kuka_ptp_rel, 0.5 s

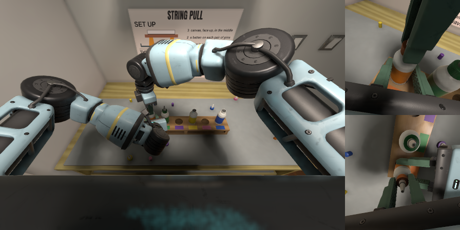R joints 118 -12 -116 60 118 -72 130, 489 106 1008, -1 1 -100, -91 -42 0, 23. L joints 101 16 -122 116 -160 102 -51, 487 106 952, 86 25 -45, 27 -96 -1, 37. Torso joints 489. Base. Head 0 50. Camera 127 0 1408, 64 0 -77, 0 -100 0

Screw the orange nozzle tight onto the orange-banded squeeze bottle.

R: PTP_REL {A1 0.72, A2 -0.22, A3 -0.76, A4 0.06, A5 1.02, A6 0.37, A7 14.86}
R: GRIP(18.8)
L: PTP_REL {A1 -0.01, A2 -0.03, A3 -0.01, A4 0.04, A5 0.01, A6 0.07, A7 0.04}
L: GRIP(32.4)
